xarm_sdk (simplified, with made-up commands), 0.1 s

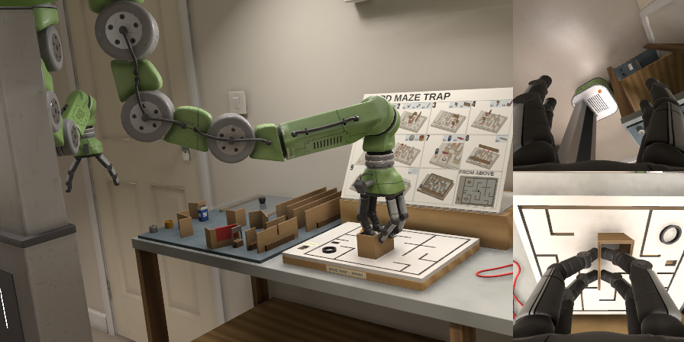R 432 -529 72, -1 1 -100, -4 100 1, 0, tips 18 -5 146, 18 8 146, -18 7 145, -18 -6 145. L 341 467 138, 0 0 -100, 83 -55 0, 126, tips 18 74 147, 18 -74 147, -18 -74 147, -18 74 147. Base. Camera -624 -1189 462, 71 68 -18, 68 -73 -10
right.set_servo_cartesian([432.3, -528.8, 72.0, 179.7, -0.8, -177.9])
right.set_gripper_position(0)
right.move_thumb(18.5, -4.8, 145.7)
right.move_index(18.4, 8.2, 145.6)
right.move_middle(-18.4, 7.2, 145.3)
right.move_ring(-18.4, -5.9, 145.4)
left.set_servo_cartesian([340.7, 466.6, 137.6, -179.9, 0.0, 56.4])
left.set_gripper_position(850)
left.move_thumb(18.4, 74.0, 146.6)
left.move_index(18.4, -74.1, 146.5)
left.move_middle(-18.4, -74.1, 146.5)
left.move_ring(-18.4, 74.1, 146.5)
base.move(0.0, 0.0, 0.0)

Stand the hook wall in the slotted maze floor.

right.set_servo_cartesian([432.3, -528.9, 67.7, 179.7, -0.8, -178.0])
right.move_thumb(18.4, 24.0, 126.1)
right.move_index(18.4, -32.1, 116.0)
right.move_middle(-18.4, -32.0, 116.0)
right.move_ring(-18.4, 32.7, 115.7)
left.set_servo_cartesian([340.8, 466.4, 137.6, -179.9, 0.0, 56.4])
base.move(-0.1, 0.0, 0.0)
